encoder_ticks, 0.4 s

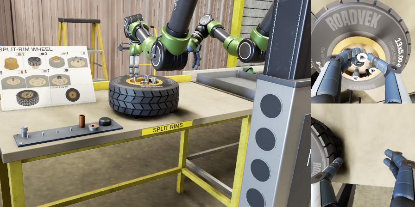R joints 6 22 90 44 -107 84, 623 -198 187, 22 4 -98, 17 -99 0, 99, tips 0 -58 146, 12 58 147, -12 57 147. L joints -8 20 91 19 -76 152, 629 108 172, 0 1 -100, 79 -61 -1, 15, tips 0 17 145, 12 -15 146, -12 -17 147. Torso joints 768. Base. Camera -568 777 436, 80 -53 -29, -54 -84 5
2119,2294,3072,2547,834,3008,99,0,-58,146,12,58,147,-12,57,147,1954,2271,3089,2261,1186,3772,15,0,17,145,12,-15,146,-12,-17,147,768,0,0,2048

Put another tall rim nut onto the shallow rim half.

2119,2294,3073,2547,834,3008,99,0,-58,145,12,58,147,-12,57,147,1957,2265,3084,2264,1196,3766,0,0,9,142,12,-8,144,-12,-8,144,768,0,0,2048
